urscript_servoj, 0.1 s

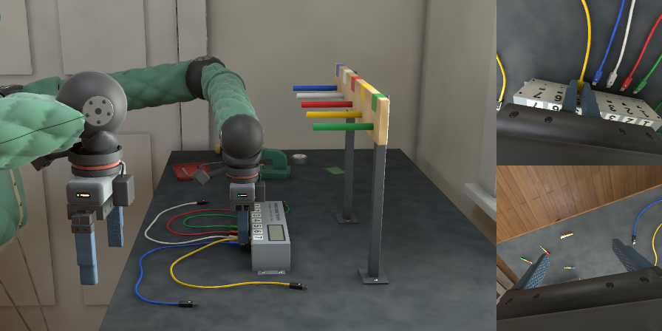R joints 143 84 -126 113 -79 104 -152, 593 -583 173, 0 0 -100, 0 100 0, 110. L joints 100 11 -97 90 -81 84 -96, 748 -176 37, 0 0 -100, -9 100 0, 10. Torso joints 456. Camera 856 -1351 528, -8 96 -28, 100 8 -1
servoj([2.4944, 1.4614, -2.1913, 1.9651, -1.3764, 1.8078, -2.6452]) # right
rq_move(0) # right
servoj([1.7432, 0.1900, -1.6972, 1.5755, -1.4147, 1.4737, -1.6831]) # left
rq_move(232) # left
set_torso([0.456])

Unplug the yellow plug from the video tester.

servoj([1.7366, 0.1960, -1.6966, 1.6099, -1.4166, 1.4631, -1.6552]) # left
rq_move(255) # left
